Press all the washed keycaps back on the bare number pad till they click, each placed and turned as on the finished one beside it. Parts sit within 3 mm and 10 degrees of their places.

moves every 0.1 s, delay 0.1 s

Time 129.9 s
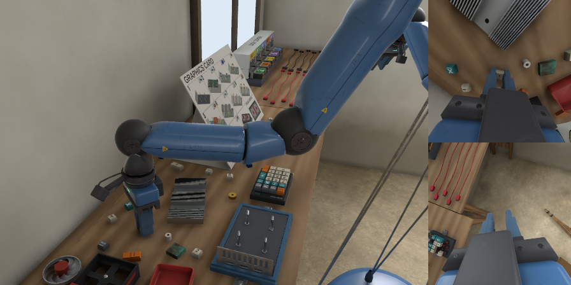C528 R649594583490582556598500519028e668589484 L462638409500600500550500413017e542579416

L501481501500499500500
L505473506500496500500
L512469513500491500500
L522474524500485499500
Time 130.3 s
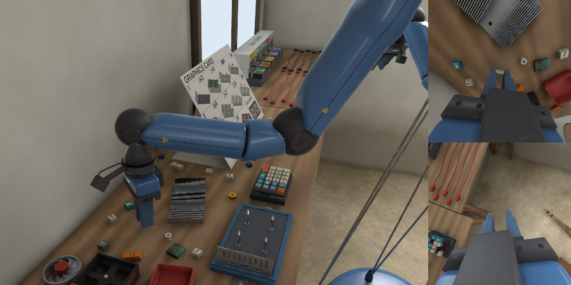C528 R649594583490582556598500519028e668589484 L463631410500600500552500415017e543579417

L532484535500481499500
L539493543500479500500
L542499546500479500500
L543501547501479502500
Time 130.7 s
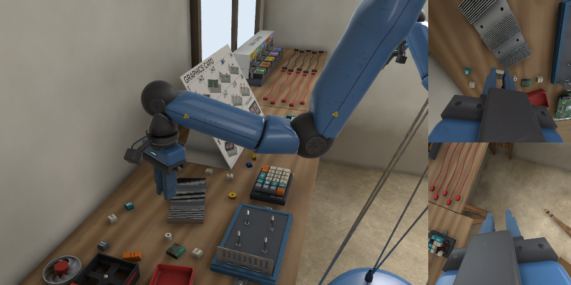C528 R649594583490582556598500519028e668589484 L476623425499600500573500432017e554584421

L542501547502479504500
L542500547503478502500
L543500547503478500500
L543501547503479499500
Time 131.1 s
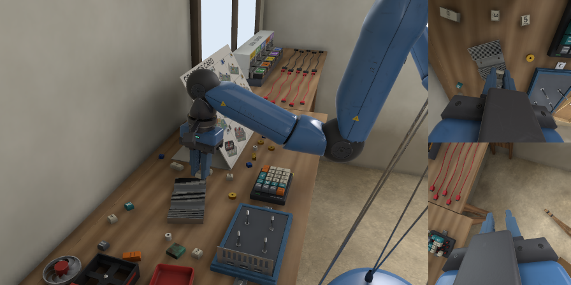C528 R649594583490582556598500519028e668589484 L497623448495600501593505463017e573588424

L543501547503479499500
L544501548502479498500
L544501548502479498500
L543501547502479498500
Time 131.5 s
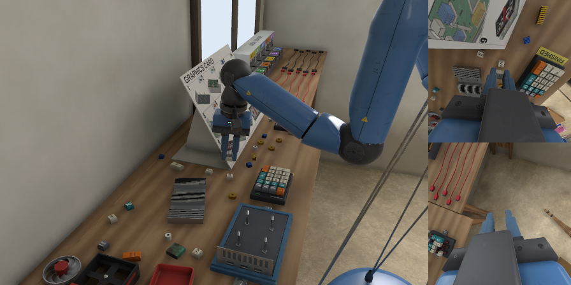C528 R649594583490582556598500519028e668589484 L516623469496600502600504494017e580589423

L543501547503479498500
L543500548502478498500
L543500548502478498500
L543501548502479498500
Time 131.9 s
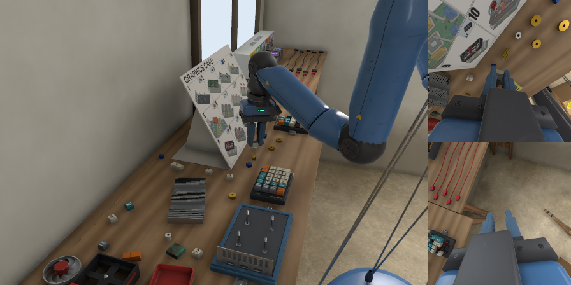C528 R649594583490582556598500519028e668589484 L535623490496600503596503527017e579589426

L544501548502479497500
L544500548502479497500
L544500548501479498500
L544500547498479498500
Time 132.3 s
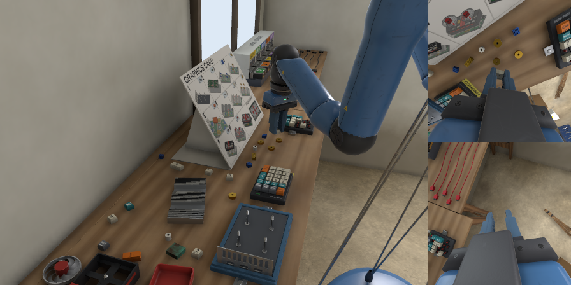C528 R649594583490582556598500519028e668589484 L551623508498600504585500553017e578588434

L543500546496479497500
L543500547497478498500
L543500547499478499500
L539502541501479500500
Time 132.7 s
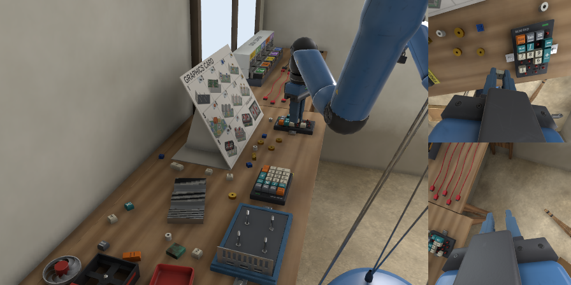C528 R649594583490583556598500519028e668589484 L573623532500600499560501580017e581581457

L532504534501480500500
L522507524501483499500
L513509515501488499500
L506509507501494500500
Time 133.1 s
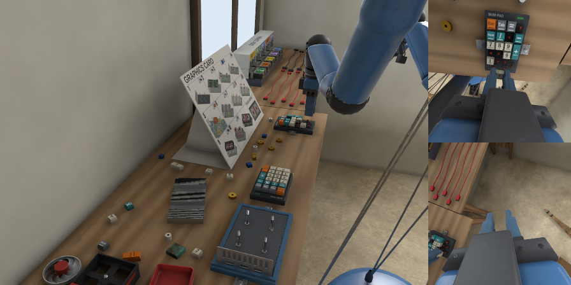C528 R650594583490583556598500519028e668589484 L584625544500600499538501593017e584577465

L502506503
hold
L500501500
hold
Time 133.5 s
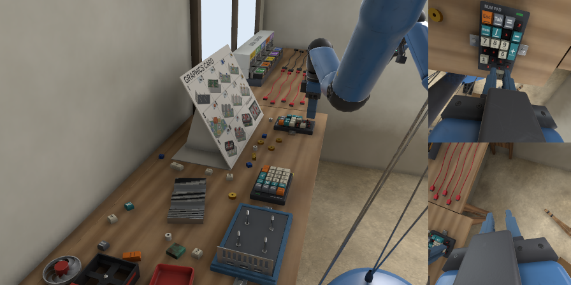C528 R649594583490583556598500519028e668589484 L586628546500600500533500595017e584577466

hold
hold
L500504499
L500508499
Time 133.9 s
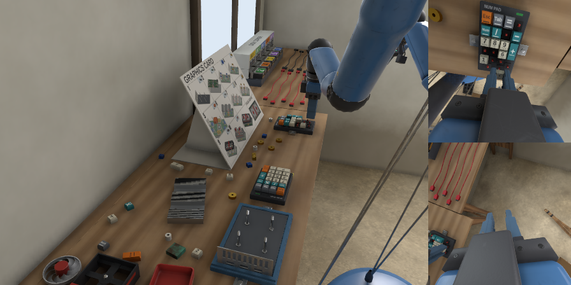C528 R649594583490583556598500519028e668589484 L586629546500600500533500594017e584577466

L500509500
L499507501
L500505500
L500503500500499500510
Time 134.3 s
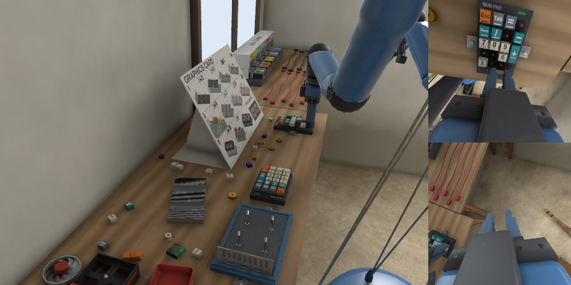C528 R649594583490583556598500519028e668589484 L585632546500600500533500594017e584577466

L500501500500499500504
hold
hold
hold
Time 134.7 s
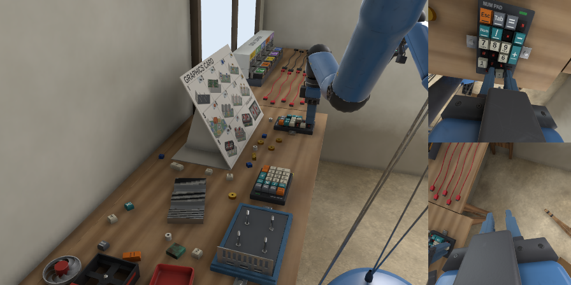C528 R649594583490582556598500519028e668589484 L585632546500600500532500595027e584577466

L500495500
L501490501
L503493507501500499500
L504499511502501499500
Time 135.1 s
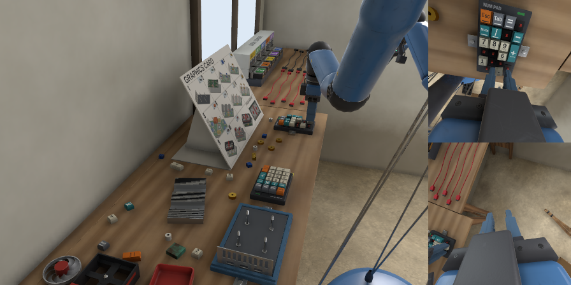C528 R649594583490582556598500519028e668589484 L586630547501600501532499595021e584576467

L503506508
L501512503501500500500
L500514500
L500518499
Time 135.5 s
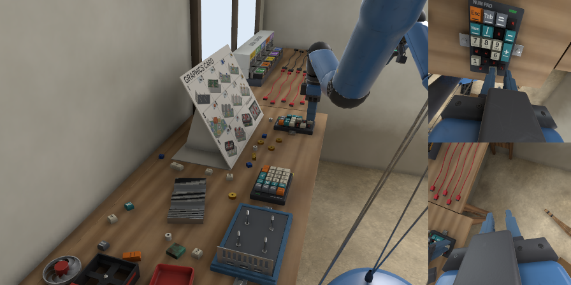C528 R650594582489582556598500519028e668589484 L587631549500600503532498595022e584575469

L500519499
hold
L500519499
hold
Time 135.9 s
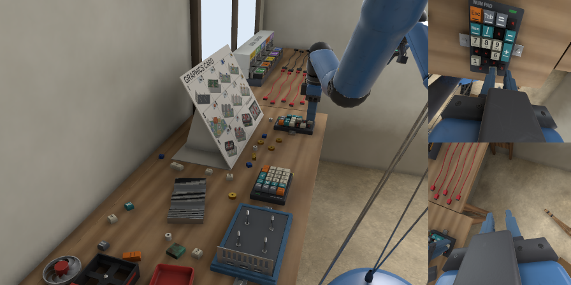C528 R650594582489582556598500519028e668589484 L587631549500600502532498595022e585575469

L500516499
L499501498499500499500
L497485495498500500506
L491477485499503500500
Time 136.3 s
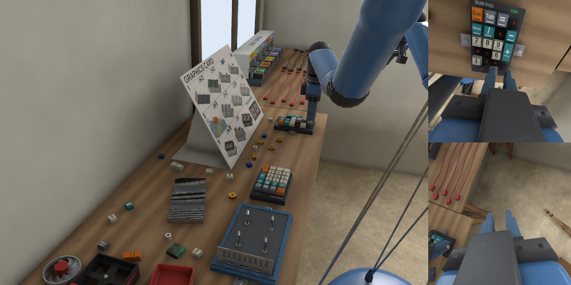C528 R649594583490583556598500519028e668589484 L586630549500600500533500595021e585575469

L484480472501506500500
L476489460501510500500
L470495454500513500500
L465499453499513500500
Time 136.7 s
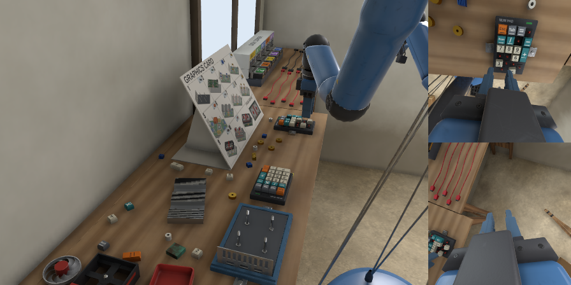C528 R650594583489582556598500519028e668589484 L576623533500600501546500589027e581582455

L462501453500514500500
L461501453502514501500
L460500454504514502500
L459500453503514502500
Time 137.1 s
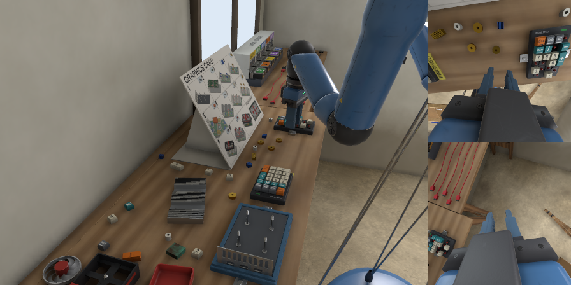C528 R649594583489583555598500519028e668589484 L559623512499600504564497577027e579588436

L458500453500514502500
L457500455499514502500
L456501456499514502500
L456501457498514502500
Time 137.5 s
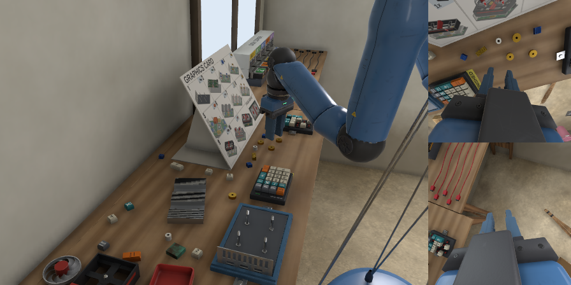C528 R649594583489582556598500519028e668589484 L541623492499600505579498562027e581589424

L455500456498514502500
L455500456498513502500
L455500456498513503500
L455500457498514502500
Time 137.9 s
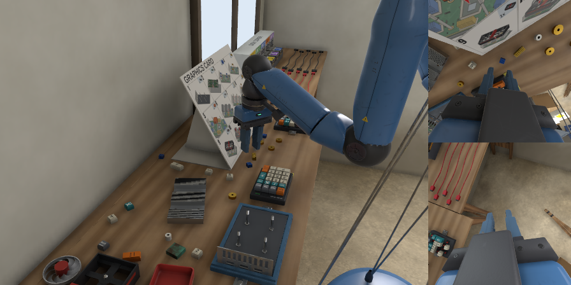C528 R649594583489582556598500519028e668589484 L524623475497600504588501547027e582589422

L454500457498514502500
L453500457498514502500
L453500458498514501500
L454500458498514501500
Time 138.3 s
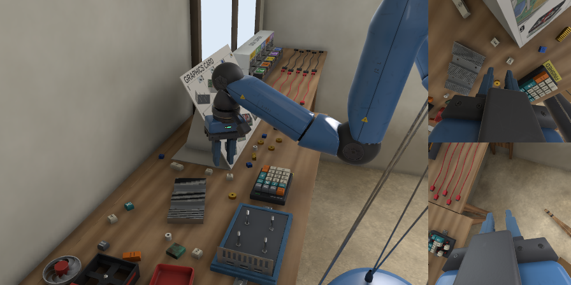C528 R649594583489583556598500519028e668589484 L504623456496600503596503527027e577589423

L454500457498514501500
L454499457497514499500
L454499457497514496500
L454500458498514497500
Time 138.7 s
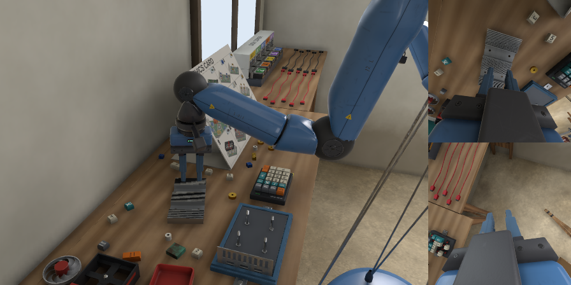C528 R649594583489582556598500519028e668589484 L484623437499600501600501505027e563587424

L453500458499514500500
L453499457500514501500
L454498457500514501500
L454499457499514500500
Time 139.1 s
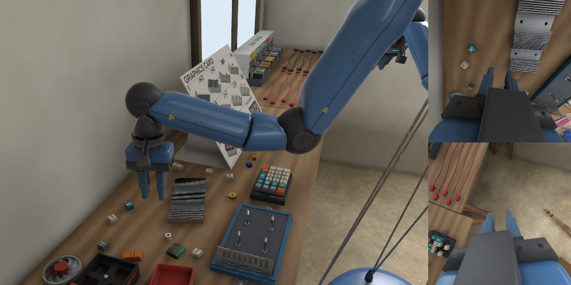C528 R649594583489582556598500519028e668589484 L462623416500600501598500481027e540578419

L455500457499514500500
L460505461500514501500
L466512467500513501500
L478517478499511501500
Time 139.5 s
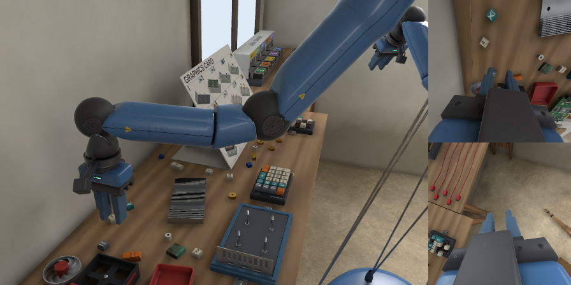C528 R649594583489582556598500519028e668589484 L445626400501600500592499461027e523566411

L488520488499508501500
L495517495500504501500
L499510499
L500505500
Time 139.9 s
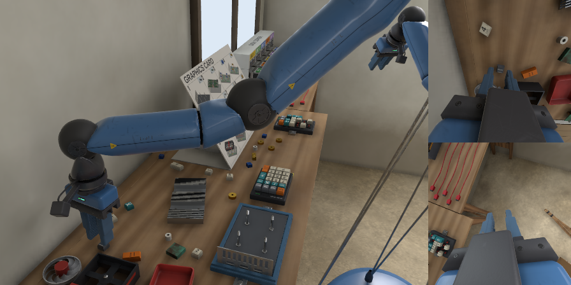C528 R649594583490582556598500519028e668589484 L441633396500600500589500454027e519562409

L500502500
hold
hold
L501505500
L503511501500501500500
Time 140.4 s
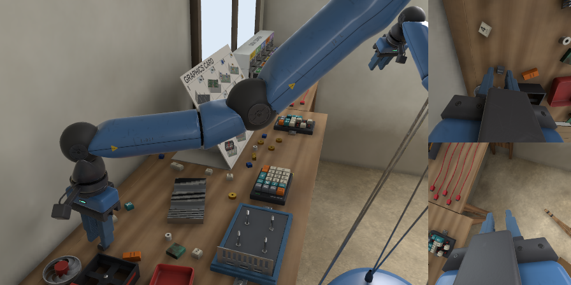C528 R649594583490582556598500519028e668589484 L442635396500600500589500455027e519562409

L502510501
L501506500
hold
L500501500
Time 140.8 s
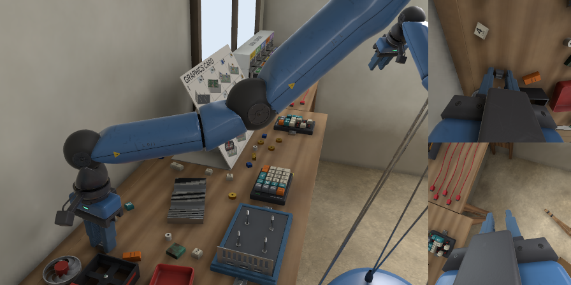C528 R649594583490582556598500519028e668589484 L442638396500600500589500454027e519562409

L500500500500500500485
hold
hold
hold
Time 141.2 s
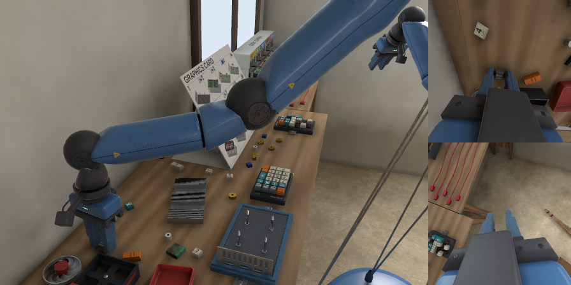C528 R649594583490582556598500519028e668589484 L442638397500600500589500454019e519561409

hold
hold
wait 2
L500491500
L501481501500499500500
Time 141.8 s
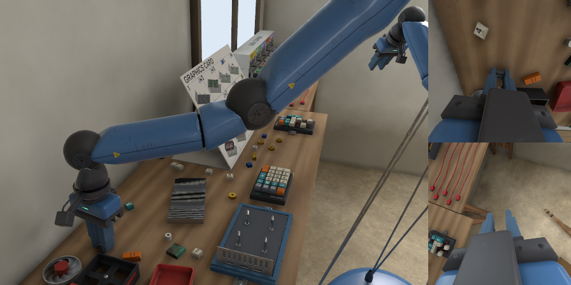C528 R649594583490582556598500519028e668589484 L442638397500600500589500454017e519561409

L506473505500497500500
L514469510500494500500
L527475520500490500500
L539484530500487499500
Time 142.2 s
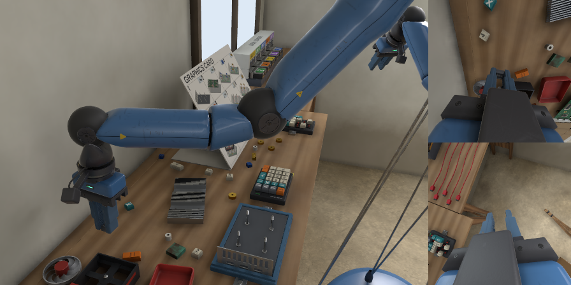C528 R649594583490582556598500519028e668589484 L448625401499600500593501462017e528570412

L545493535500486499500
L547499538500486499500
L548501540500486499500
L548501540501486500500
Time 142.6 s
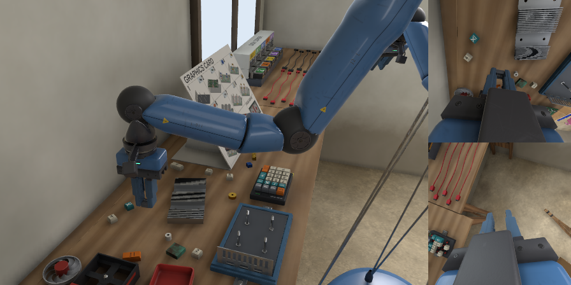C528 R649594583490583556598500519028e668589484 L469623418500600499598500483017e547582420

L547501541501486502500
L545501542501486504500
L545500542502486503500
L545500543502486500500
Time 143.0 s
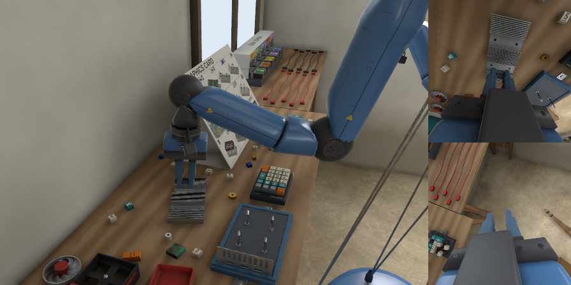C528 R649594583490582556598500519028e668589484 L489623437495600500600505504017e567588423

L544501544502486499500
L543502544502486499500
L543501545502486499500
L542500546502486499500
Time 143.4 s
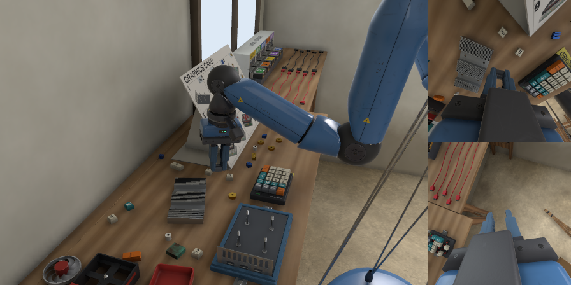C528 R649594583490582556598500519028e668589484 L508623456495600501597505525017e579589422

L541501547503486498500
L541501548503486498500
L540501549502486498500
L539501549502486498500
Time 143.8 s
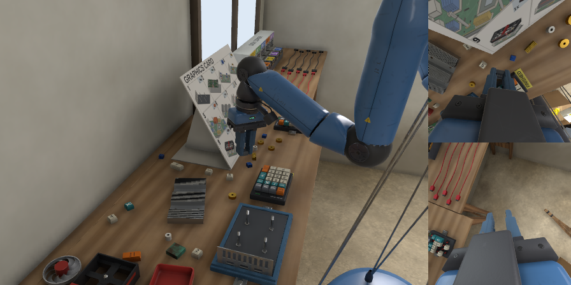C528 R649594583490582556598500519028e668589484 L526623477496600503589502545017e582589422

L537500550502486498500
L536500551502486498500
L535500553501486498500
L534501554501486498500
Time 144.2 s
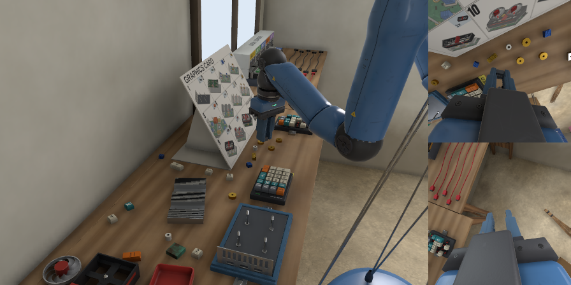C528 R649594583490582556598500519028e668589484 L542623499498600503578500563017e578588430

L533501554499486498500
L531500554496486497500
L528500556497486498500
L525500558500486499500
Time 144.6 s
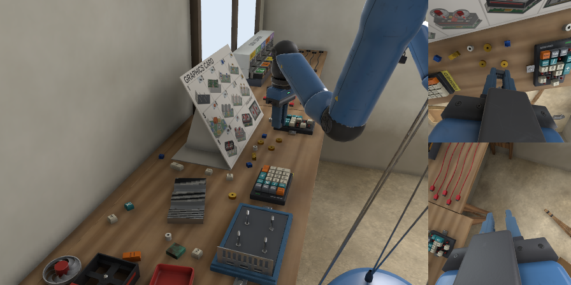C528 R649594583490582556598500519028e668589484 L555623523500600499562501578017e576584449

L522500559501486500500
L519500558501486500500
L515501553501486500500
L511503546501486500500
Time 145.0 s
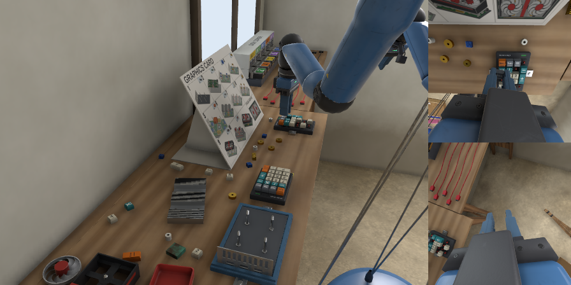C528 R649594583490582556598500519028e668589484 L563624548500600499544501590017e576574470

L506507533501489500500
L502509520501492500500
L501508510501495500500
L501506503
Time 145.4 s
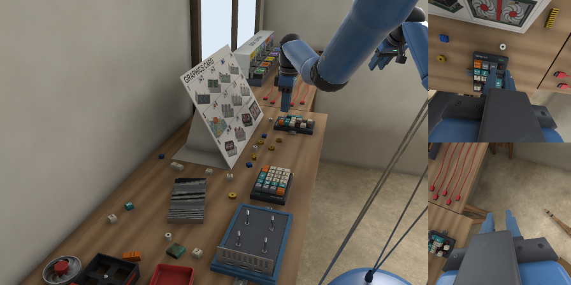C528 R649594583490583556598500519028e668589484 L565627558500600500532500595017e575567479

hold
L500501500
hold
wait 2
L499504500
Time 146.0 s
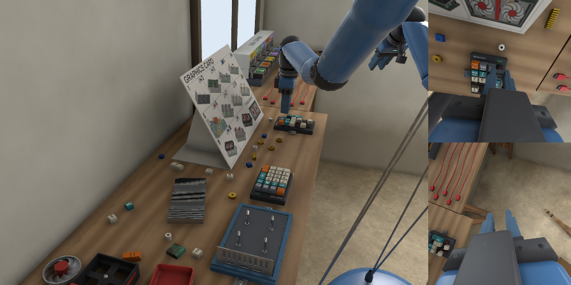C528 R649594583490583556598500519028e668589484 L565628558500600500532500595017e576567479

L498507501
L498506501
L499505500500500500510
L500502500500500500504
